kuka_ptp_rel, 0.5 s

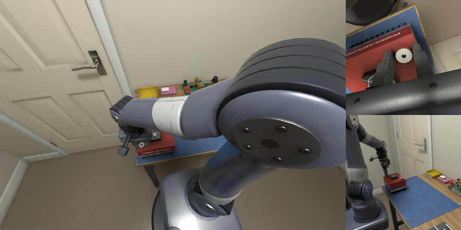R joints -48 10 110 0 60 53, 269 229 108, 1 0 -100, 9 100 0, 31. Torso joints 408. Base. Camera 13 141 624, 60 -10 -80, -17 -99 0

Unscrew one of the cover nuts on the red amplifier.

PTP_REL {A1 0.12, A2 -0.02, A3 -0.02, A4 0.12, A5 0.11, A6 63.96}
